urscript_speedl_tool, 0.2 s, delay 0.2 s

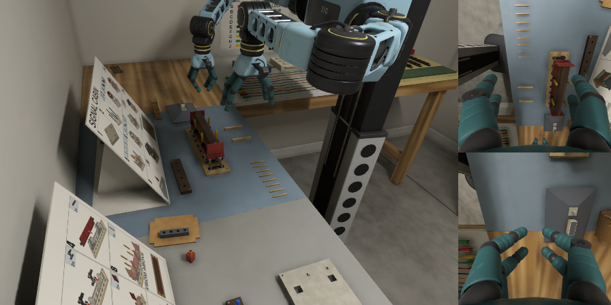R -82 487 1125, 0 100 0, -94 0 -35, 22, tips 19 -19 131, 19 19 131, -19 19 131, -19 -19 131. L 68 379 787, 0 100 0, -94 0 -33, 112, tips 19 65 131, 19 -65 131, -19 -65 131, -19 65 131. Base. Camera 588, 3 58 82, 100 -4 0

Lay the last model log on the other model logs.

halt
